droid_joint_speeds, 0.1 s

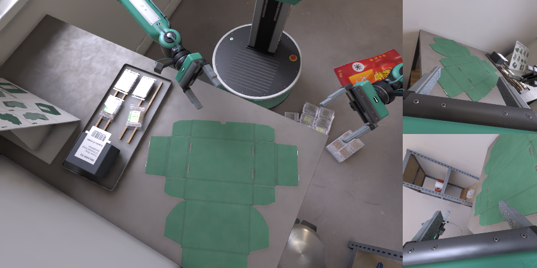R joints 89 45 -98 108 -3 -6 -33, 660 -29 925, 53 83 -15, 38 -40 -83, 110. L joints 115 85 -124 119 -14 2 -59, 609 345 944, 80 -57 -16, -50 -80 33, 110. Torso joints 465. Base. Camera 967 138 1588, -26 -19 -95, -41 91 -7

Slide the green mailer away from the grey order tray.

[0.05, -0.09, 0.00, -0.41, -0.79, 0.63, -0.81, 0.00, -0.21, -0.41, 0.29, -0.44, -0.60, 0.73, -0.79, 0.00, 0.007, 0.000, 0.000, 0.00]
